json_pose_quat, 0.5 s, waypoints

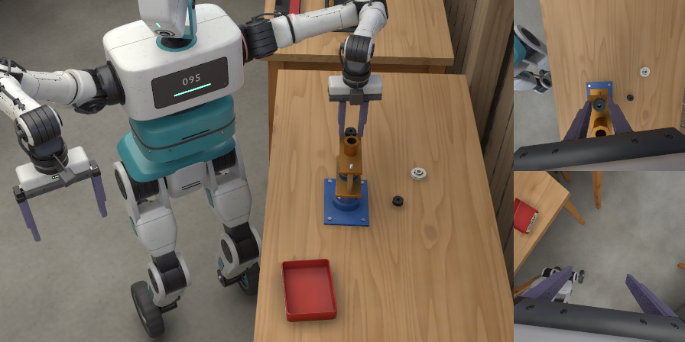R 472 -407 1193, 0 0 -100, 0 -100 0, 128. L 358 348 1032, 0 0 -100, 44 90 0, 38. Camera 1532 -491 2301, -64 31 -70, 45 89 -2
{"right": {"position": [0.472, -0.407, 1.193], "rotation": [0.000, -1.000, 0.000, 0.000], "gripper": 0.128}, "left": {"position": [0.358, 0.348, 1.032], "rotation": [0.001, 0.224, 0.975, -0.001], "gripper": 0.038}}

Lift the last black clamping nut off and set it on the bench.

{"right": {"rotation": [0.000, -1.000, 0.001, 0.000]}, "left": {"rotation": [0.001, 0.233, 0.973, -0.001], "gripper": 0.000}}
